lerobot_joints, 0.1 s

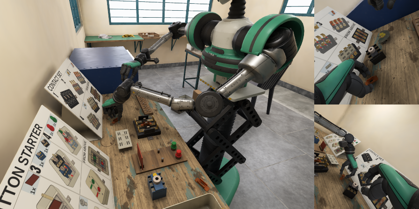R joints -20 88 -1 122 163 -1 -89, 471 -237 151, 44 32 -84, 68 49 54, 15, tips 15 32 124, 24 62 126, 6 61 125, -10 40 66, -21 40 59. L joints 50 2 -47 65 41 -61 -15, 564 -87 29, 0 0 -100, -59 81 0, 26, tips 15 -26 124, 24 -67 126, 6 -68 125, -10 -40 66, -22 -40 59. Torso joints 282. Base. Camera 607 627 504, -30 -81 -50, -94 33 2
{"right_j1.pos": -20.1, "right_j2.pos": 87.5, "right_j3.pos": -0.6, "right_j4.pos": 122.4, "right_j5.pos": 162.9, "right_j6.pos": -0.8, "right_j7.pos": -89.3, "right_grip.pos": 15, "right_thumb_x.pos": 14.8, "right_thumb_y.pos": 32.0, "right_thumb_z.pos": 124.4, "right_index_x.pos": 23.6, "right_index_y.pos": 61.9, "right_index_z.pos": 125.6, "right_middle_x.pos": 6.3, "right_middle_y.pos": 61.5, "right_middle_z.pos": 125.4, "right_ring_x.pos": -9.9, "right_ring_y.pos": 40.2, "right_ring_z.pos": 65.7, "right_little_x.pos": -21.1, "right_little_y.pos": 39.5, "right_little_z.pos": 59.3, "left_j1.pos": 49.7, "left_j2.pos": 1.8, "left_j3.pos": -47.0, "left_j4.pos": 64.9, "left_j5.pos": 41.2, "left_j6.pos": -60.9, "left_j7.pos": -15.1, "left_grip.pos": 27, "left_thumb_x.pos": 15.4, "left_thumb_y.pos": -26.2, "left_thumb_z.pos": 124.5, "left_index_x.pos": 23.7, "left_index_y.pos": -67.3, "left_index_z.pos": 125.9, "left_middle_x.pos": 6.3, "left_middle_y.pos": -67.6, "left_middle_z.pos": 125.3, "left_ring_x.pos": -10.0, "left_ring_y.pos": -40.3, "left_ring_z.pos": 65.9, "left_little_x.pos": -21.7, "left_little_y.pos": -39.6, "left_little_z.pos": 59.5, "t1.pos": 282.3, "forward.pos": 0.0, "left.pos": 0.0, "turn_left.pos": 0.0}

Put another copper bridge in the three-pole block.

{"right_j1.pos": -20.0, "right_j2.pos": 87.5, "right_j3.pos": -0.7, "right_j4.pos": 122.4, "right_j5.pos": 162.9, "right_j6.pos": -0.8, "right_j7.pos": -89.3, "right_grip.pos": 15, "right_thumb_x.pos": 14.7, "right_thumb_y.pos": 32.1, "right_thumb_z.pos": 124.4, "right_index_x.pos": 23.1, "right_index_y.pos": 61.6, "right_index_z.pos": 125.6, "right_middle_x.pos": 6.2, "right_middle_y.pos": 61.1, "right_middle_z.pos": 125.3, "right_ring_x.pos": -9.9, "right_ring_y.pos": 40.2, "right_ring_z.pos": 65.6, "right_little_x.pos": -21.6, "right_little_y.pos": 39.7, "right_little_z.pos": 59.3, "left_j1.pos": 49.2, "left_j2.pos": 1.5, "left_j3.pos": -47.1, "left_j4.pos": 63.5, "left_j5.pos": 41.1, "left_j6.pos": -59.4, "left_j7.pos": -15.8, "left_grip.pos": 18, "left_thumb_x.pos": 15.4, "left_thumb_y.pos": -31.2, "left_thumb_z.pos": 124.5, "left_index_x.pos": 23.7, "left_index_y.pos": -60.3, "left_index_z.pos": 125.9, "left_middle_x.pos": 6.3, "left_middle_y.pos": -62.6, "left_middle_z.pos": 125.3, "left_ring_x.pos": -10.0, "left_ring_y.pos": -40.3, "left_ring_z.pos": 66.0, "left_little_x.pos": -21.8, "left_little_y.pos": -39.7, "left_little_z.pos": 59.0, "t1.pos": 282.3, "forward.pos": 0.0, "left.pos": 0.0, "turn_left.pos": 0.0}
